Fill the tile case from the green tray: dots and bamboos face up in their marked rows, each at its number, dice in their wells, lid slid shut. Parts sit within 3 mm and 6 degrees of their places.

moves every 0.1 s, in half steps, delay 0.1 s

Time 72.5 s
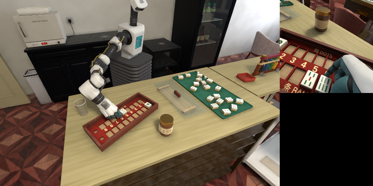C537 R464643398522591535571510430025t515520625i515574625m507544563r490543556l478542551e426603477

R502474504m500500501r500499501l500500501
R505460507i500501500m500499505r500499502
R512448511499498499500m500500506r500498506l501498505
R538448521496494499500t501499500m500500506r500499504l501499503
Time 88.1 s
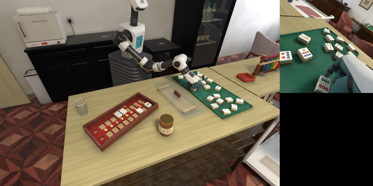C537 R595644463520598507570491429023t515521625i515573626m506543574r490540566l478539560e516632528

R499492501t500504499i501494499
R499486501t500509498i501490498m500500498r500501498l501500498
R499468501t501514497i502485497m500500497r500500497l501500497
R494448500t502515496i502485496m500500497r500500497
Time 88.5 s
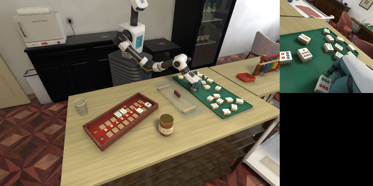C537 R595643463520598507570491429021t515522625i515572626m506543574r490540566l479539559e516632528

R480426490i502484496m500500497r500500497l501500497
R456420477t501515497m500500497r500500497
R432426459i501485497m500500497r500500497l500500498
R415438447m500500497r500500497l500500498
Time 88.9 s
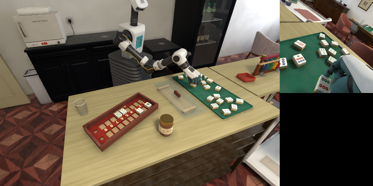C537 R591631461520598507570490429020t515522624i515570625m506543569r490540561l479539556e518629524

R408448441
R407452442499500499500m500500497r500501497l500501498
R404454442
R402458441
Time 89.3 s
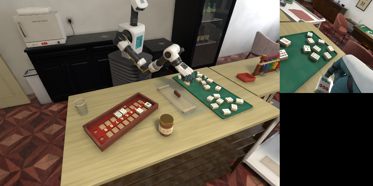C537 R574621450521598507570490429020t515522624i514571626m506543566r490540558l479540553e509629510

R404462439m500501498r499501499l500501499
R404468439
R401476439
R399484438m500501499r500502499l500501499
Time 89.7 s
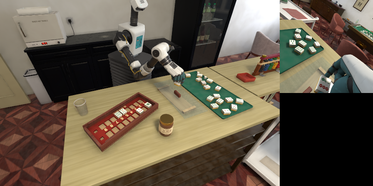C537 R552614435521598506570490429021t515522624i514571626m506544563r490541557l478541552e489627490

R399490438
R399494438499500499500
R399498438
R398502437
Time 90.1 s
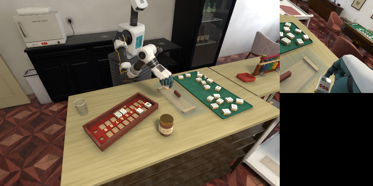C537 R532613422521598506570489429021t515522624i514571626m506545562r490543556l478542551e464623480

R399508438
R401516439
R402526441499500499500
R404532439
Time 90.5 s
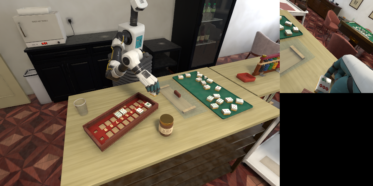C537 R512615410521598506570489430021t515522624i514571626m506545562r490543556l478542551e441615477

R404534439
R405536441
R405538443499500499500
R410544445
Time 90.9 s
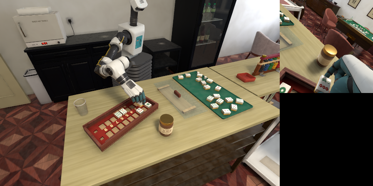C537 R493623397522597506570488430021t515522624i514571626m506545562r490543556l478542551e429608477

R421552453
R437558462
R459558479
R480548492
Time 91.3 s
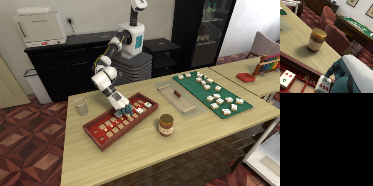C537 R480633388523597506570488430021t515522624i514571626m506545562r490543556l478542551e429607477

R493528502
R499508504
hold
hold
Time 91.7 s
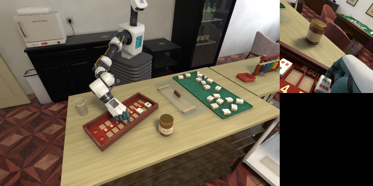C537 R477640386523597505570488430021t515522624i514571626m506545562r490543556l478542551e429608477

R500496503
hold
hold
hold
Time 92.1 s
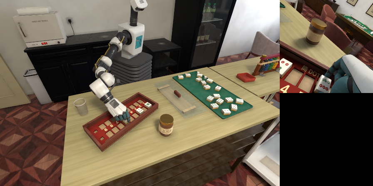C537 R477640386522597505570488430021t515522624i514571626m506545562r490543556l478542551e430608477

R500498506500498503500
R500500506500496506500
R500500506502498504500
hold
hold
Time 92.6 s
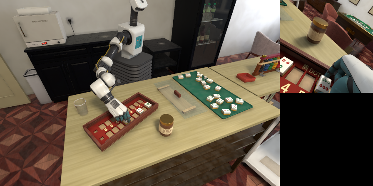C537 R477641387520598507571490431021t515522624i514571626m506545562r490543556l478542551e432609477

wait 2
R499504504
R499512504t500515497i503485496
R499512504
hold
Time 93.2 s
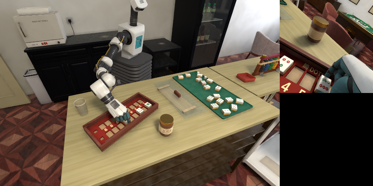C537 R477643387520598507571490431021t515522624i515570625m506545562r490543556l478542551e432609477

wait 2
R499496504t500508499i501493499
R499494504t501500500i500499500
R497492506t500498500i500502500
R497488506t500496500i500504500
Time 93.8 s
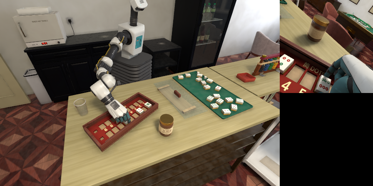C537 R477643387520598507571490431023t515520625i516571626m506545562r490543556l478542551e432609477

R497482506t500496500i500504500
R500474506m500500501
R502458507499498499500t500499500i500502500m500499505r500498503l500498504
R509446511497496500500m500498507l500499503
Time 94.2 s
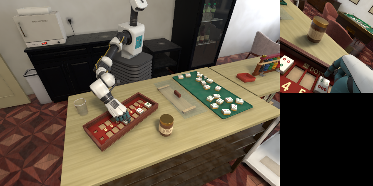C537 R477640387520598507571490431029t515516625i515576626m506545563r490543556l478542551e431608477

R534444523496492502500m500498508r500498506l501498505
R564456540493486502500m500500506r500500504l501500503
R589472554493482502500m500500504r500500503l500500503
R599486561492480503500r500500502l500500502
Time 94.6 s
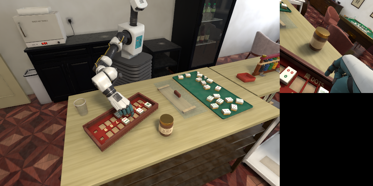C537 R485631392519598504576488436029t515516625i516576626m506543572r490541562l478540556e431608477

R603494562492480503500t500501500m500500501r500500502
R603496562490480502500r500500502l501500501
R602496563492480500500r500500502l501500501
R603496562492480500500m500500501
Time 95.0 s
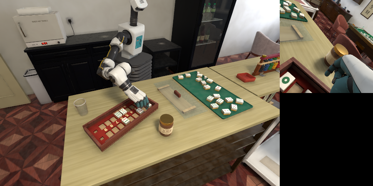C537 R505630403516599501584486448028t515517625i516576626m506543574r490541564l478540558e440617478

R603496562492480503500r500499501l500499501
R605496563492480503500
R605496563490480502500
R603496562490480502500
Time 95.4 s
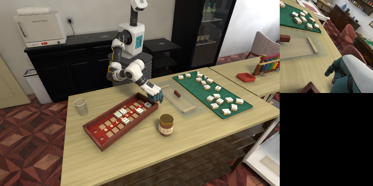C537 R526630415515599497591485461028t515517625i516576626m506543574r490540566l478539559e457626481

R603498562492480503500
R605496563492480503500
R603496562492480503500
R603496562490480502500
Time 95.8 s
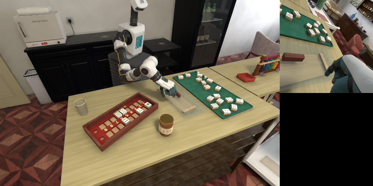C537 R546630427514599493595485474028t515517625i516576626m506543574r490540566l478539559e479630488

R602496560490480502500
R601498562490480502500
R603496562492480503500
R603498562492480503500
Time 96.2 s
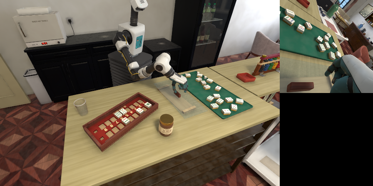C537 R564630437514599489598485487028t515517625i516576626m506543574r490540566l478539559e494629495

R603496562490480502500
R601500562490480502500
R601504562490480502500
R600510559490480502500
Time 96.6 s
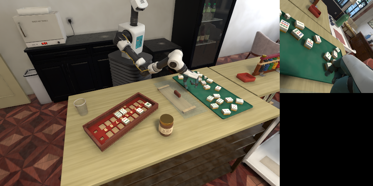C537 R585631448513598486599487502028t515517625i516576626m506543574r490540566l478539559e510624505

R600518559490480502500
R598522559492482500500
R592524557492482500500
R583520551492484500500
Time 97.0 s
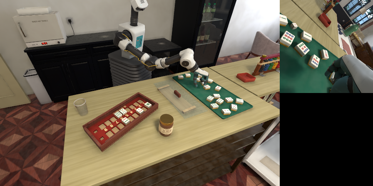C537 R605635460514597482598489516028t515517625i516576626m506543574r490540566l478539559e521616514

R564516540493488502500
R548512530497492500500
R525504517
hold
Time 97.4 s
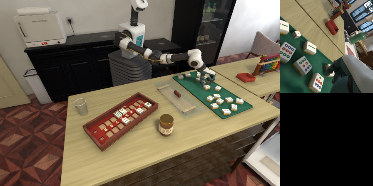C537 R619639468514597479596491525028t515517625i516576626m506543574r490540566l478539559e528605517

R499496504499500499500
hold
hold
R499508501t500498500i499502500
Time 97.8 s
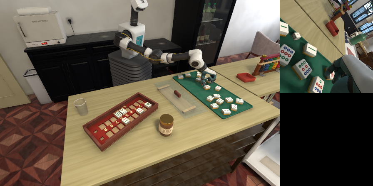C537 R620639468515597479596491526028t515517625i516576626m506543574r490540566l478539559e528605517

R499518501
R499524501
R499518504
R499508504
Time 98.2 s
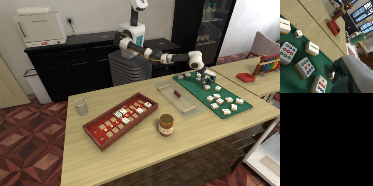C537 R620642468515597479596491526030t515516625i515578626m506543574r490540566l478539559e528605517

hold
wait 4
R497498503
hold
hold
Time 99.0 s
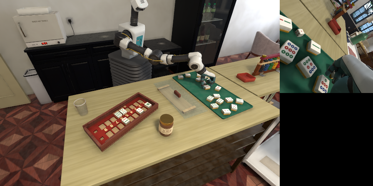C537 R620644468515597479596491526030t515516625i515578626m506543574r490540566l478539559e528606517

Rt500506500i500494500
R497498503
Ri500494500
R497496503t500505500i500494500
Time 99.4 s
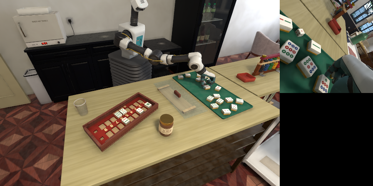C537 R620644468515597479596491526024t515520625i515574626m506543574r490540566l478539559e528606517

R497490503t500501500i500498500
R497486503t501505499i501494499m500500499
R497468503t501511497i502488497m500500497r500500497l501501498
R494448500t501515496i502485496
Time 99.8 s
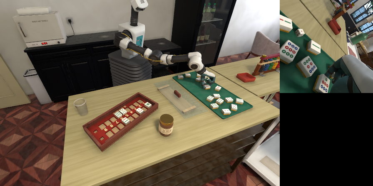C537 R620643468515597479596491526021t515521625i515572626m506543574r490540566l478539559e528606517

R474432490m500500497r500500497l501501497
R448434474t501515497i501486497m500500497r500500497
R419454456m500500497l500500498
R403476446m500500497r500500497l500500498
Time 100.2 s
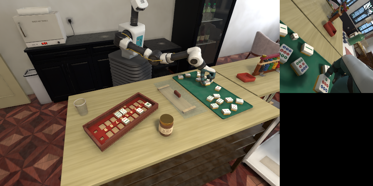C537 R616633466515596478596491526020t515522624i515570625m506543570r490540562l479540556e526607516

R394494441
R392498440m500500497r500501497l500501498
R394498441
R394496441m500500497r500501498l500501498
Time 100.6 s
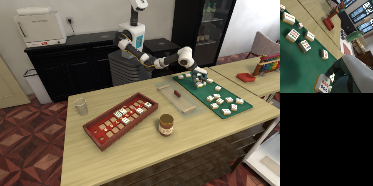C537 R593630453515596478596490526020t515522624i515571625m506543566r490541558l478541553e514619506

R394496441
R392496440
R395498443m500501499r499501499l500501499
R394498441501502501500
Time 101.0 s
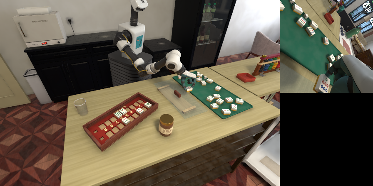C537 R575630442515596478596491526020t515522624i515571625m506543564r490541557l478541552e503623498

R397496441500512500500
R395496440500524500500m500501499r500502499
R395496443500532500500
R397496444500534500500
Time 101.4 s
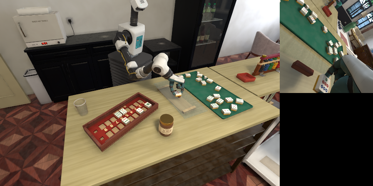C537 R554630429514596478598491518021t515522624i515571625m506545563r490542556l478542551e485626488

R395494443499534499500
R397496441499534499500
R397496441499534499500
R397496441499534499500
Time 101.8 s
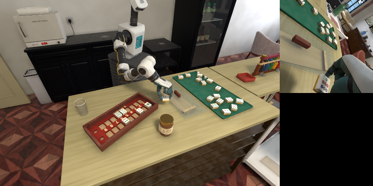C537 R531630416508596475599490492021t515522624i515571625m506545562r490543556l478542551e461626482

R395496443499532499500
R395496443499532499500
R395496443500534500500
R397496441500534500500
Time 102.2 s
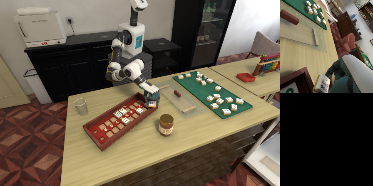C537 R512630405504596473596489473021t515522624i515571625m506545562r490543556l478542551e446622480

R395496440499534499500
R397496441499534499500
R395496443499534499500
R398498442499534499500
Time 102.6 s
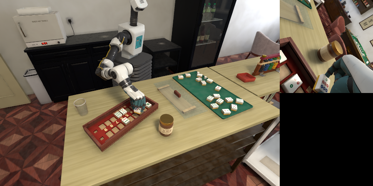C537 R489630391497596473585488449021t515522624i515571625m506545562r490543556l478542551e428612479

R408514449499532499500
R424532458500528500500
R452546475499520501500
R478544491499512501500
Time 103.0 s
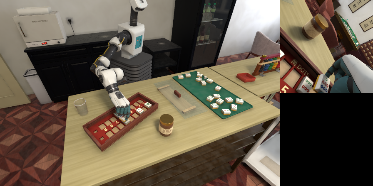C537 R472635381493596474573488433021t515522624i515571625m506545562r490543556l478542551e425610480

R493528502499506501500
hold
hold
hold
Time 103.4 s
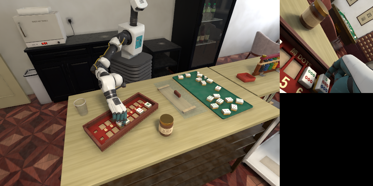C537 R470640380491596474570488430021t515522624i515571625m506545562r490543556l478542551e424612481

hold
hold
Rt500515497i503485496
R503496503
hold
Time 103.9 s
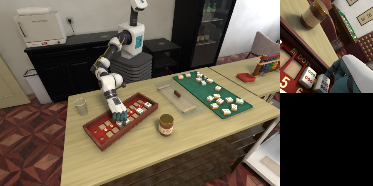C537 R470640380491596474570488430021t515522624i515570625m506545562r490543556l478542551e424612481

hold
hold
R499500504504504498500
R496504504506508500500
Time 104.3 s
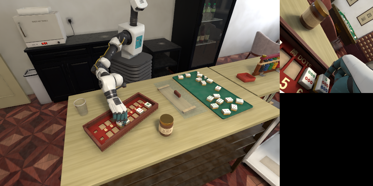C537 R471640380491596474570488430021t514521624i516570625m506545562r490543556l478542551e425612481

R499510504506508500500
R499512504
R500508503
Rt503515497i501486497
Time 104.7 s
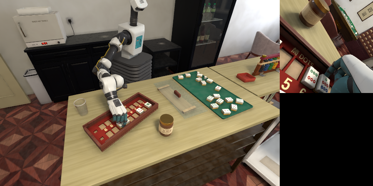C537 R470643380490597478567490427021t514521624i516570625m506545562r490543556l478542551e427614481

hold
hold
R499496504t501508499i501493499
R499494504t499500500i501500500
R499492504t499498500i500502500
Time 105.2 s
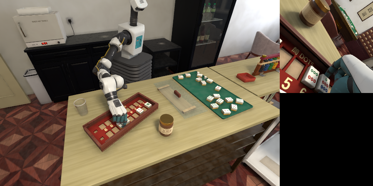C537 R470643380490597478567490427022t515521624i516571626m506545562r490543556l478542551e427614481

R499488504t500496500i500504500
R497482506
R499474507m500500501r500499501l500500501
R502458507500498500500m500499505r500498504l500498503
